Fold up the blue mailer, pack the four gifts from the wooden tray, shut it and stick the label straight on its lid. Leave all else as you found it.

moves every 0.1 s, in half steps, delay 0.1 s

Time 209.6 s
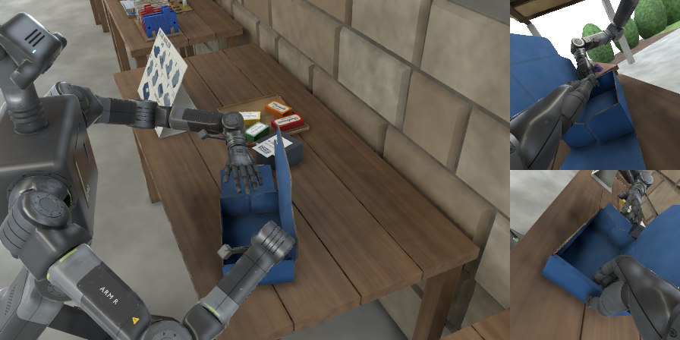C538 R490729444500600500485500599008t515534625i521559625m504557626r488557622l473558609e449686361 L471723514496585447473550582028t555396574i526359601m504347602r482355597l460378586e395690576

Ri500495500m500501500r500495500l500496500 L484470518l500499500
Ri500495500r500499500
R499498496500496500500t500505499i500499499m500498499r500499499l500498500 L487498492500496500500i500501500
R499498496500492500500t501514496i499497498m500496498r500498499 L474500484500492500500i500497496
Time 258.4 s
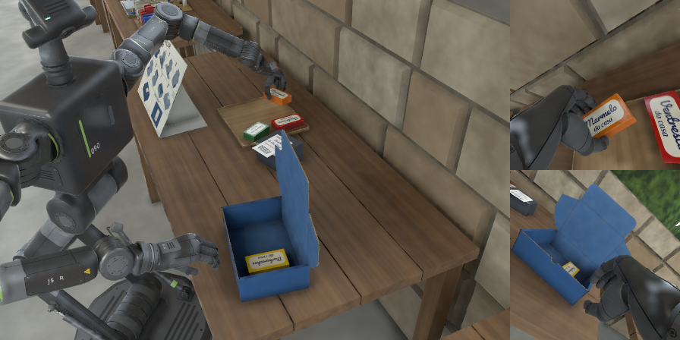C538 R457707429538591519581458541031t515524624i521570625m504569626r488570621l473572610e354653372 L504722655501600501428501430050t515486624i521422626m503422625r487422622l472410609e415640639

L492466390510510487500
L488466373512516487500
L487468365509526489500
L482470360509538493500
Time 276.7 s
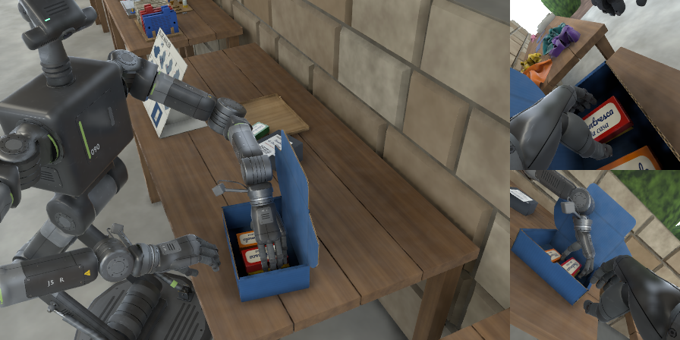C538 R457707428538591519581458541031t515524624i521570625m504569626r488570621l473572610e354654372 L491730456501600500479501598079t515500625i521406626m504406626r487406622l472405607e466686556

L499448504e514472502
L495424520502498500500
L489410541504496503500
L479430580506494503500
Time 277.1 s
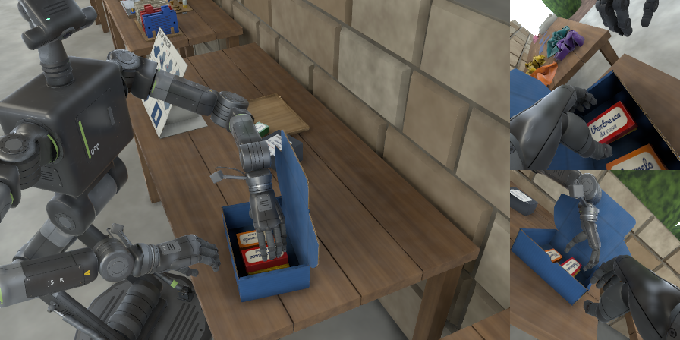C538 R457707428538591519581458541031t515524624i521570625m504569626r488570621l473572610e354653372 L491719459500600500478500597079t515500625i521406626m504406626r487406622l472404607e469681557

L473466613506492503500
L468492635508490503500
L466498639510490503500
L468498637510490503500
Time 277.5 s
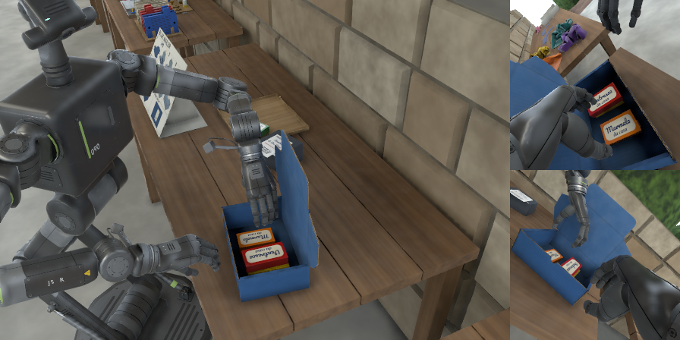C538 R457707428538591519581458541031t515524624i521570625m504569626r488570621l473572610e354653372 L486712482499600505472495596079t515500625i521406626m504406626r487406622l472404607e468678575

L472500638508488503500e457476626
L480500639504486503500
L486502641504486503500
L492502642502484500500
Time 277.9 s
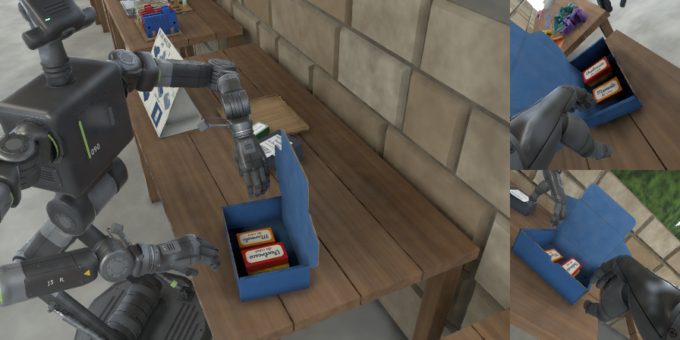C538 R457707428538591519581458541031t515524624i521570625m504569626r488570621l473572610e354654372 L481712510497600508463491593079t515500625i521406626m504406626r487406622l472404607e460674601

L496502641500482500500
L500502641498480500500
L504502642498480500500
L506502642496482497500
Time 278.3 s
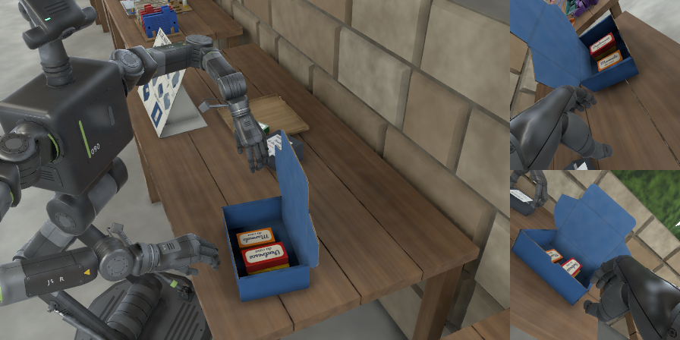C538 R457707429538591519581458541031t515524624i521570625m504569626r488570621l473572610e354654372 L480712539497600507451492587079t515500625i521406626m504406626r487406622l472404607e441663625

L506502642496482497500
L506502640498480498500
L506502640498480498500e410414523
L506502642498480498500
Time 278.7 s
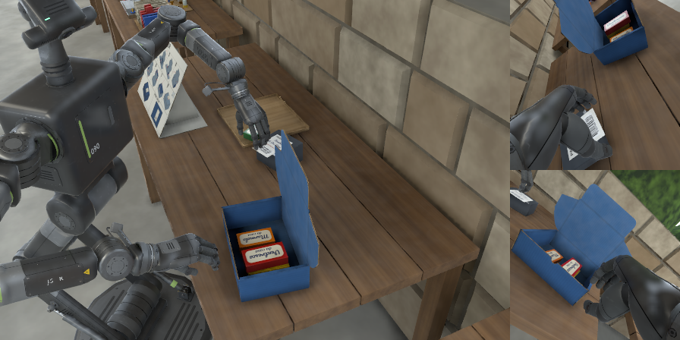C538 R457707429538591519581458541031t515524624i521570625m504569626r488570621l473572610e354654372 L481713568498600504440495580079t515500625i521406626m504406626r487406622l472404607e419642638

L506502640496480497500
L506502640496480497500
L506504640496480497500
L506514628498482498500
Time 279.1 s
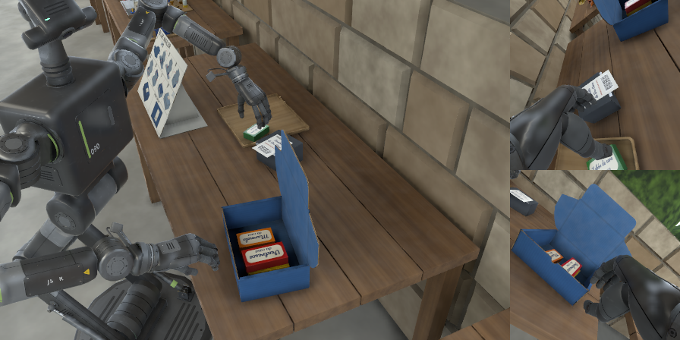C538 R457707429538591519581458541031t515524624i521570625m504569626r488570621l473572610e354654372 L483714598499600501429499570079t515500625i521406626m504406626r487406622l472404607e404630639

L506530612498486500500
L504544575500490500500
L504550531
L502536502
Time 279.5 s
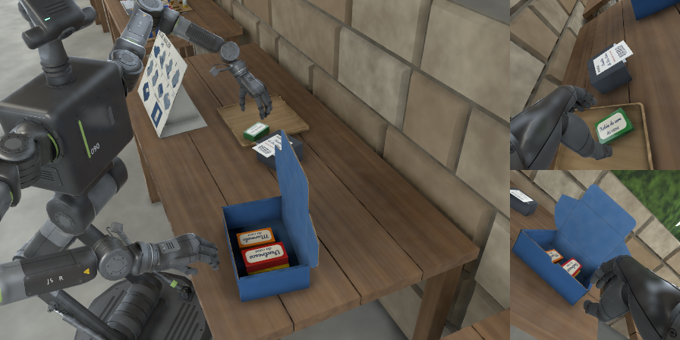C538 R457707429538591519581458541031t515524624i521570625m504569626r488570621l473572610e354654372 L483720618500600500422500563079t515500625i521406626m504406626r487406622l472404607e400633640

L501516494
hold
hold
hold
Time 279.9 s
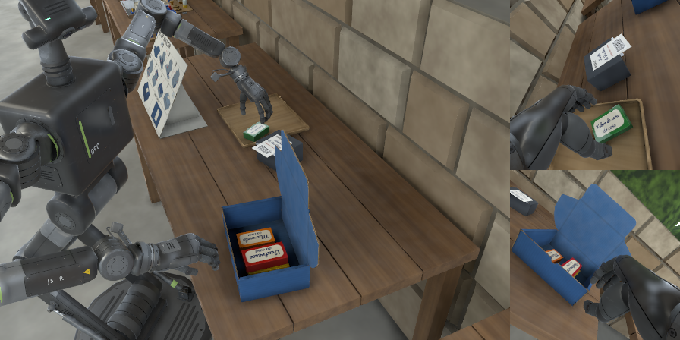C538 R457707429538591519581458541031t515524624i521570625m504569626r488570621l473572610e354654372 L483724618500600500422500563079t515500625i521406626m504406626r487406622l472404607e402635640

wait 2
L503500496
L503500494
hold
L503498496
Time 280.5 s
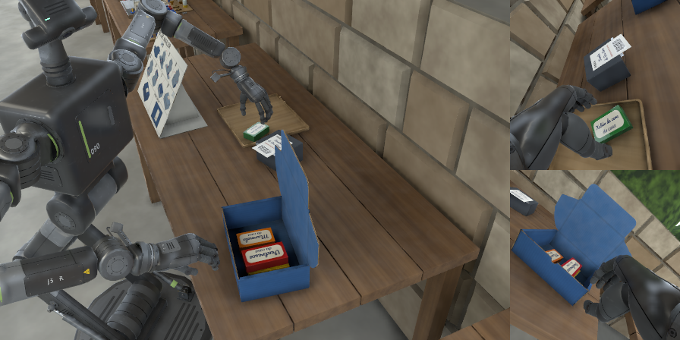C538 R457707429538591519581458541031t515524624i521570625m504569626r488570621l473572610e354654372 L484724617500600500422500563079t515500625i521406626m504406626r487406622l472404607e402635640

hold
hold
L506522501t500498500i500502500m500502500r500501499l500502501
L510546503t500496500i500504500m500505500r500504499l500504502
L510558501t500496500i500504500r500504500
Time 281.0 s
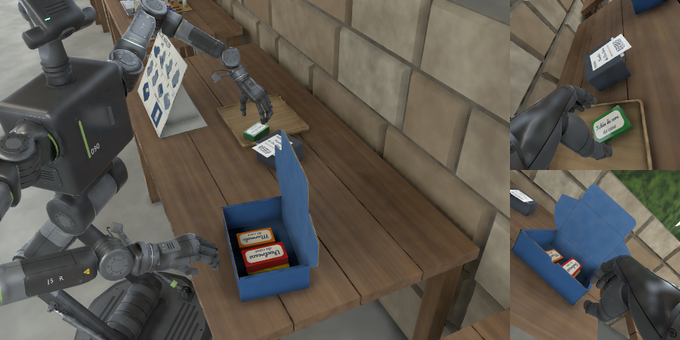C538 R457707429538591519581458541031t515524624i521570625m504569626r488570621l473572610e354654372 L484725617500600500422500563078t515500625i521407626m504406626r487406622l472405607e403635640

L506552501t500496500i500504500m500505500r500506500l500504501
L500540498t500496500i500504500m500505500r500506500l500506501
L500522498t500496500i500504500m500505500r500505500l500507501
L500510498t500496500i500504500m500505500r500505500l500506500
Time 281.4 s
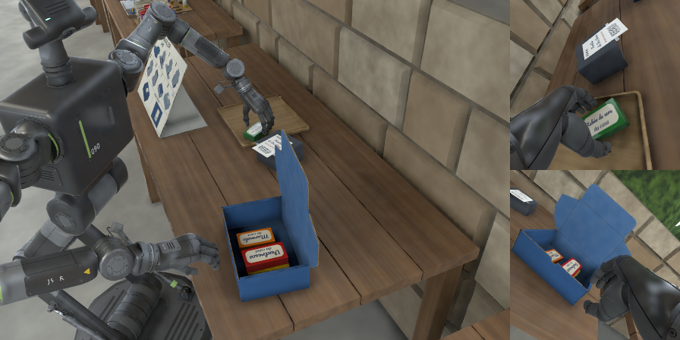C538 R457707429538591519581458541031t515524624i521570625m504569626r488570621l473572610e354654372 L485736618500600500422500563067t515495625i521412626m504413626r487413621l472411609e408640640

Lt500496500i500504500m500505500r500505500l500505500
Lt500496500i500505500m500505500r500505500l500504500
Lt500496500i500504500m500506500r500505500l500505500
Lt500496500i500505500m500506500r500505500l500505500
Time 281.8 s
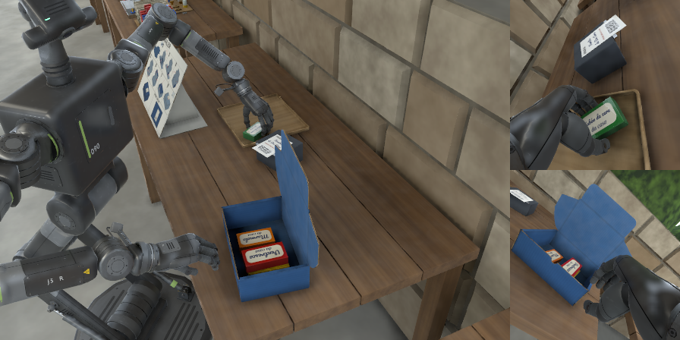C538 R457707429538591519581458541031t515524624i521570625m504569626r488570621l473572610e354654372 L485738617500600500422500563057t515490625i521417626m504419626r487419621l472419609e409641640

Lt500496500i500505500m500506500r500505500l500505500
Lt500501500i500505500m500500499r500505500l500505500
Li500502500r501500500l500505500
L500494500t500492499i500502499m500503499r500501500l500501500
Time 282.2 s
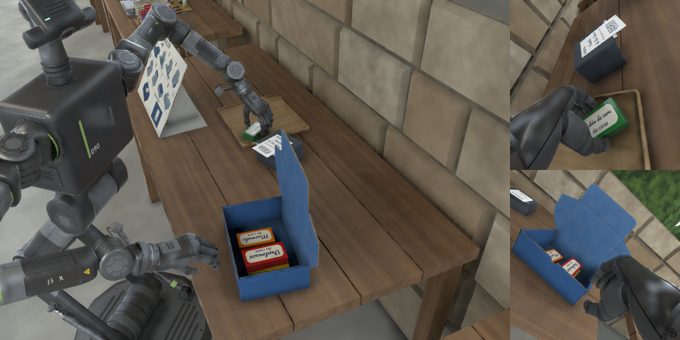C538 R457707429538591519581458541031t515524624i521570625m504569626r488570621l473572610e354654372 L485738617500600500422500563051t515489625i521423626m504423626r487424622l472425609e409641640

L500488500t501484498i500505499m500505499
L500472498t501480498i500508499m500506500
L500456498m500506499r500503500
L502434498t500482498i499510499m500508499l500501500
